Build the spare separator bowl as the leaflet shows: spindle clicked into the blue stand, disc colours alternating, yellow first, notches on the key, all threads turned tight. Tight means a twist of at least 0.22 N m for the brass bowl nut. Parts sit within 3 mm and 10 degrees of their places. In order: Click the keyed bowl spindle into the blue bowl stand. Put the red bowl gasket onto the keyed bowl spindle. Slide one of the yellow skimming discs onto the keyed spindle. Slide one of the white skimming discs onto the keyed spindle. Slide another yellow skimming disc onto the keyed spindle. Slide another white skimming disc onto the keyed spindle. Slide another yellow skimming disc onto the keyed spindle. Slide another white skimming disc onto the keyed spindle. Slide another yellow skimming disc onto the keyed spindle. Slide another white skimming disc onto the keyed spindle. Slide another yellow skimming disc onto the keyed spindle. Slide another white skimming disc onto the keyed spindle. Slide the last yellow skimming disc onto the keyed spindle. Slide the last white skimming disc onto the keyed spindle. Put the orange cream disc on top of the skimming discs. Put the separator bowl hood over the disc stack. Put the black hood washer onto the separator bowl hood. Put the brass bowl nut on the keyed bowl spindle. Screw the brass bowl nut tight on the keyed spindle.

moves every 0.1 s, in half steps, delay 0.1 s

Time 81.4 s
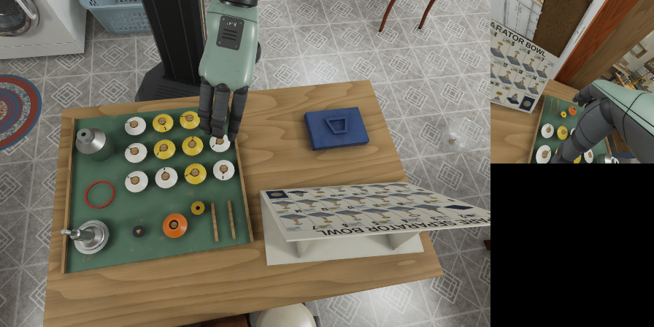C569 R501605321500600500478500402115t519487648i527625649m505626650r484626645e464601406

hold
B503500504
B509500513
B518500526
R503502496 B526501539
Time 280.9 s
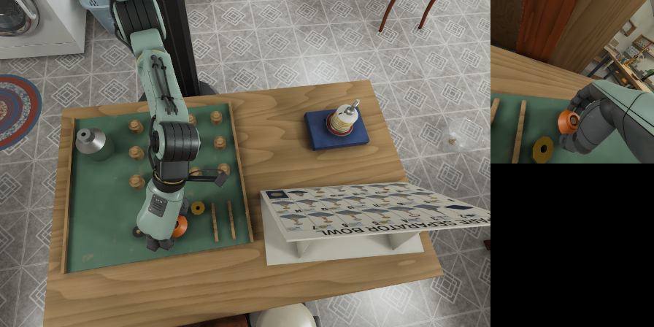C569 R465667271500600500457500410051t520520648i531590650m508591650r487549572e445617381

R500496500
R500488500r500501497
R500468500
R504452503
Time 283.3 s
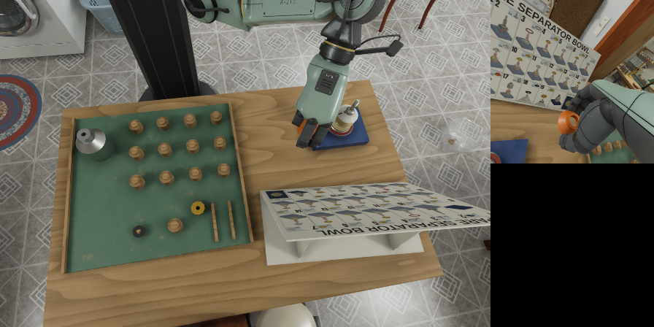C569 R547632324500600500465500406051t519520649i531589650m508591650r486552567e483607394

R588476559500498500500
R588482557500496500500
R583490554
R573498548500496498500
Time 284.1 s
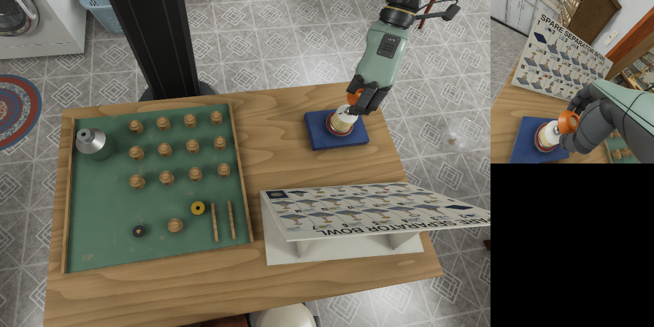C569 R578632344500600500467499405051t519520649i531589650m508591650r486552567e504591401

R500558500
R500546500
R498526502
R498508502
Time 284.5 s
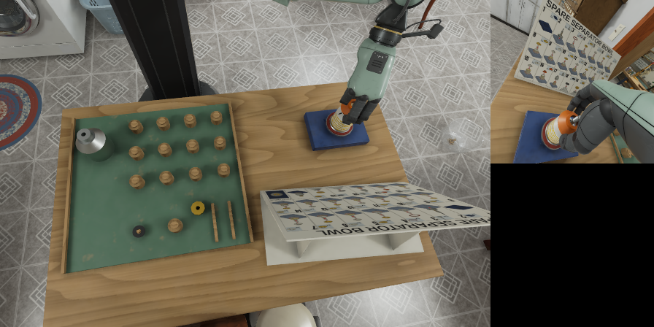C569 R578643344500600500467500405051t519520649i531589650m508591650r486552567e503593402

R500500500
hold
hold
R500506498500492500500
R498510498500488500500
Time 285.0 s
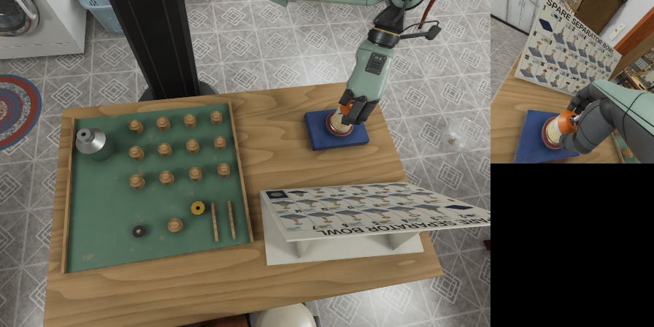C569 R578643344500600500468500405051t519520649i531589650m508591650r486552567e502593402

R498510500500506500500
R500506500500520500500
R500504500500504500500
R500502500500484500500
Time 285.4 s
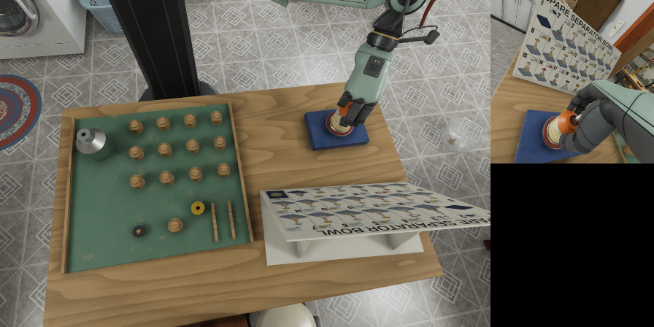C569 R578645344500600500465500406051t519520649i531589650m508591650r486552567e503592402

R498502500500496500500
R498502500500516500500
R502502500500504500500i500493499m500493499
R502504500500482500500
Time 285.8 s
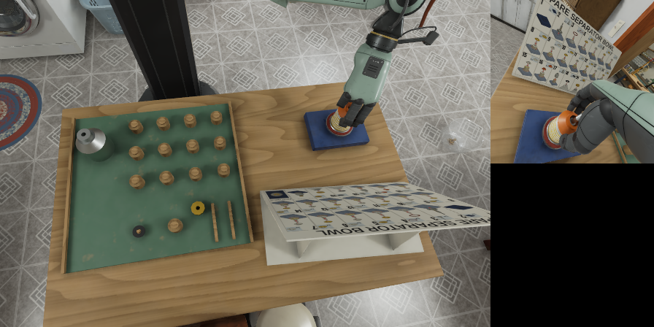C569 R578646344500600500464500407051t519519649i531589650m508590650r486552567e503592402

R498504500500488500500
R498502500500506500500
hold
R502504500500504500500
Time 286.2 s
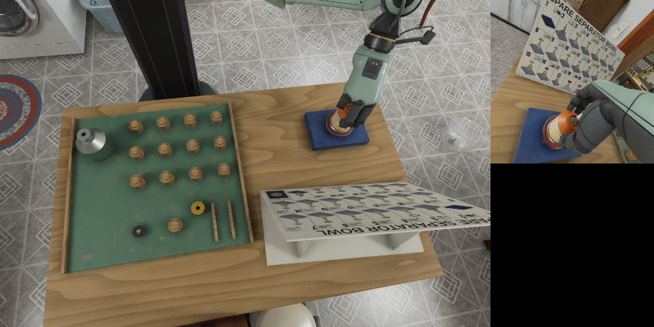C569 R578647344500600500468500405051t519520649i532589650m508591650r486552567e502594402

hold
hold
hold
hold
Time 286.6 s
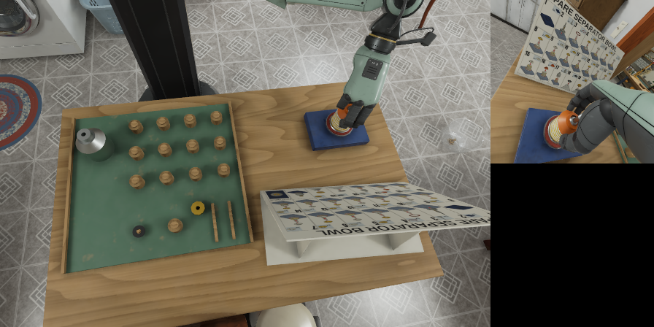C569 R578647344500600500467500406051t519520649i532589650m508591650r486552567e503593402

Rt501512499i499495499m500494499
Rt500504500i500498500m500498500
Rt500499500i500501500m500501500
hold
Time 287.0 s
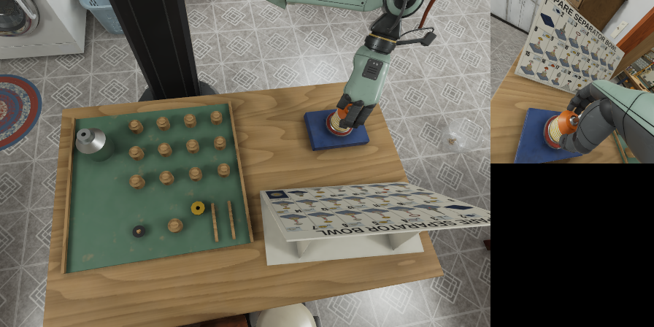C569 R578647344500600500467500406053t519519649i532590650m508591651r486552567e503593402

Ri500501500m500501500
R500494500t500499500i500501500m500501500
R500470500t500497500i500503500m500503500
R498442500t500494500i500508500m500506500r500498503
R496428499t500492500i499510500m500509500r501497507
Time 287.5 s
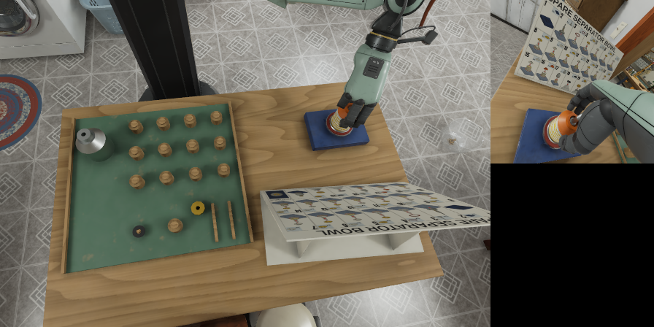C569 R578645344500600500467500405057t519517649i532592650m508593651r486552567e503593402

R494430499t500491500i499511500m500510500r501497508
R480446497500498500500t501490500i499510500m500510500r501498508
R462466496t501489500i500511500m500510500
R436486492502496502500t500489499i500511499m500511499r500500504
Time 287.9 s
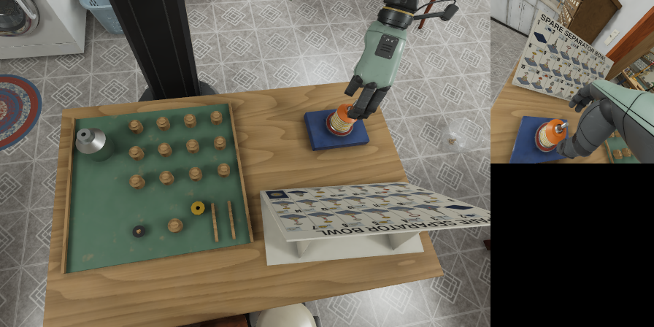C569 R576630344501600500468500405079t519507649i531605651m508605651r487549576e502593402

R417496489502494502500t500493499
R403506486500494500500t500497500
R395510487500494500500i500501500
R393512485500494502500
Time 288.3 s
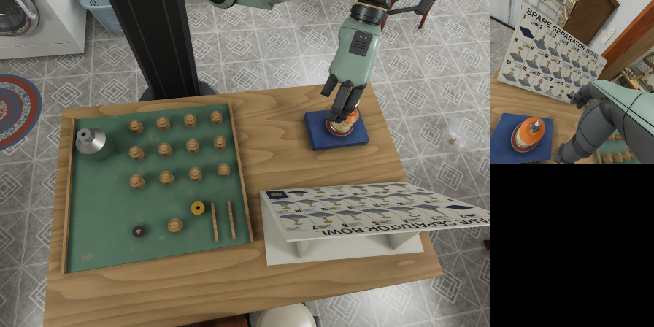C569 R559628342501600500472500404100t519497648i531615650m508615650r487549580e490605402

R393512485500492502500
R393512487502492502500
R393512487502494502500
R393512485500494502500
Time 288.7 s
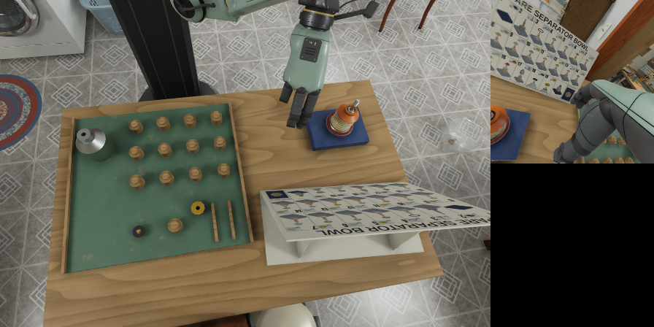C569 R536630339501600500478500403100t519497649i531616650m508616650r487549580e472617404

R393512485500494502500
R393510487500494502500
R393510487500494502500
R393510487500494502500
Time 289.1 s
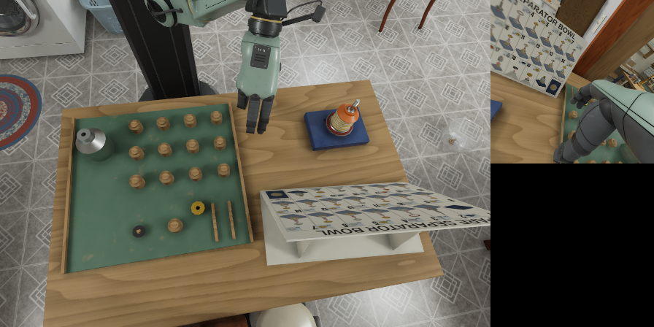C569 R513633336501600500483500402100t520497649i531616650m508616650r487549580e455624408

R395510487500494502500
R395512487500492502500
R397512485500492500500
R395510487500494500500
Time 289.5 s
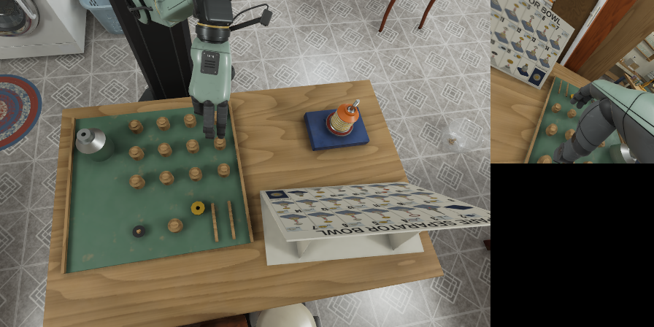C569 R489635333500600500488500401100t520497649i531616650m508616650r487549580e440628415

R395510487500494502500
R397510487500494502500
R401508486498494502500
R403510486498494502500
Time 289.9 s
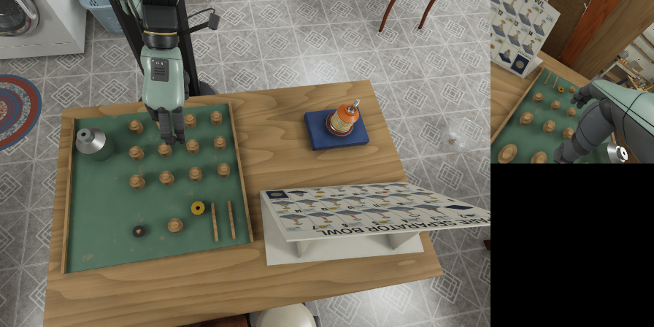C569 R466637331501600501494501400100t520497649i531615650m508616650r487549580e430630423

R403510488500496502500
R405508489500496502500
R407508489500494502500
R409510487500494502500
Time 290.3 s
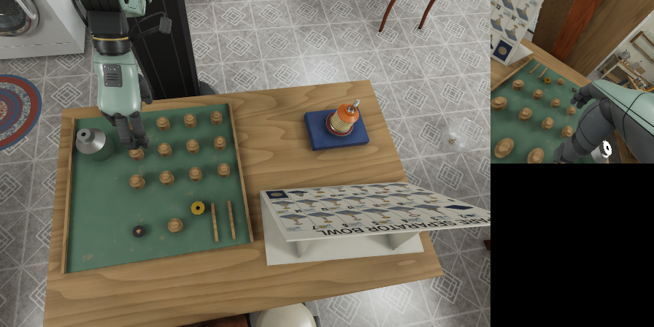C569 R444639328501600500498500400100t520497649i531615650m508616650r487549580e428630429

R407510487500494502500
R405508487500494502500
R407508487500496502500
R416508491500496502500
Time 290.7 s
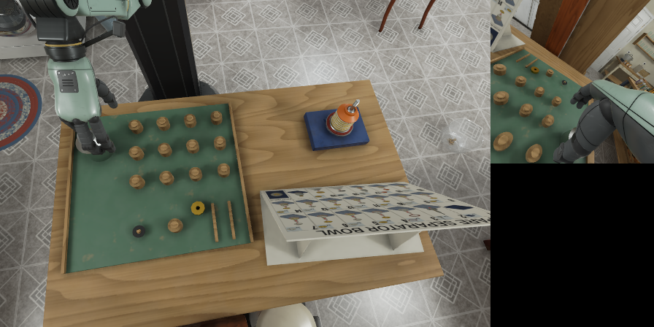C569 R424641326501600500504500400100t520497649i531615650m508616650r487549580e428630427

R434506493500496502500
R456504495500498502500
R480502497
R494500499
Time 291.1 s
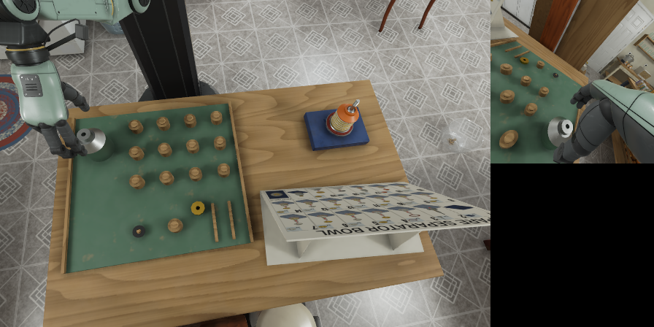C569 R409643324500600500507500400100t520497649i531615650m508616650r487549580e427630423

hold
hold
hold
R502518500
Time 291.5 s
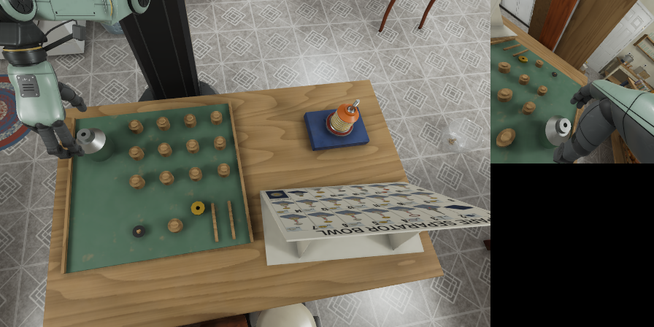C569 R408643324500600500507500400100t520497649i531615650m508616650r487549580e427630423

R502536498
R500550500
R500558500
R500554500
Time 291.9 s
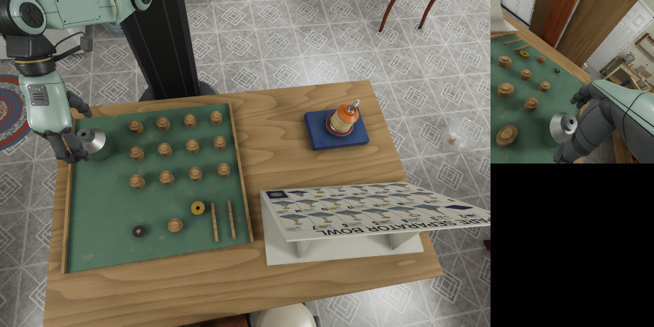C569 R408651324500600500507500400100t520497649i531615650m508616650r487549580e428630426

R500546502
R500532502
R500520500
R500510500
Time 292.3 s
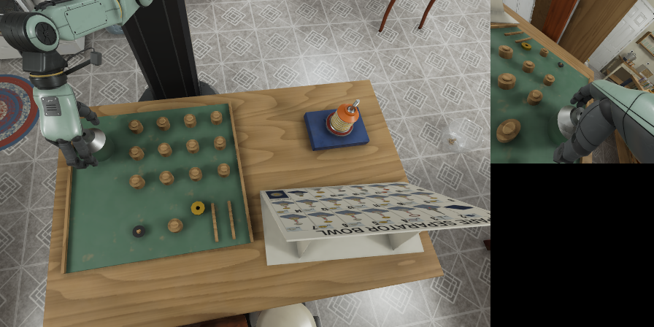C569 R408660324500600500507500400100t520497649i531615650m508616650r487549580e429630430

hold
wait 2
Rt500503500i500496500m500496500
Rt500507500i500492500m500493500
Rt500510500i500490500m500490500
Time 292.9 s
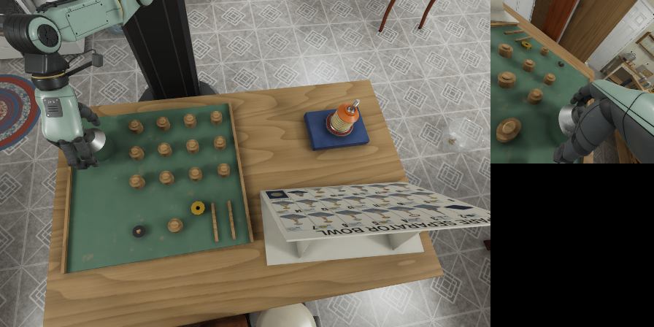C569 R408661324500600500507500400098t520497649i531615650m508615650r487549580e429630430

Rt500511500i500489500m500489500
Rt500511500i500489500m500489500
Rt500511500i500494500m500489500
Rt500503500i500495500m500495500
